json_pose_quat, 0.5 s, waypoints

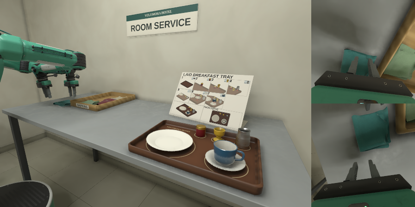R 444 101 77, 14 1 -99, 3 -100 0, 34. L 606 48 63, 0 0 -100, 18 -98 0, 30. Base. Camera -174 -1210 335, 83 49 -25, 51 -86 0
{"right": {"position": [0.444, 0.101, 0.077], "rotation": [0.002, -0.997, -0.016, -0.070], "gripper": 0.034}, "left": {"position": [0.606, 0.048, 0.063], "rotation": [0.000, 0.996, 0.088, -0.001], "gripper": 0.030}, "base": [0.000, 0.000, 0.000]}

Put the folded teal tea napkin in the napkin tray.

{"right": {"position": [0.474, 0.102, 0.066], "rotation": [0.003, -0.998, -0.025, -0.062], "gripper": 0.035}, "left": {"position": [0.606, 0.108, 0.065], "rotation": [0.001, 0.999, 0.029, -0.018], "gripper": 0.033}}
